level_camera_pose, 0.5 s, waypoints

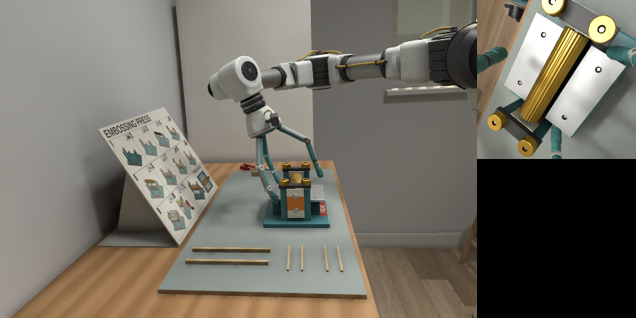R 112 296 957, 38 92 -6, -91 38 16, 134, tips 0 -73 200, 64 36 199, -64 37 199. Base. Camera 379, -1 23 97, 100 6 0
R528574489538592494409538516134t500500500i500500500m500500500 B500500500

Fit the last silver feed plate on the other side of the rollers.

R528575489538592494409538516119i481497501m520496501
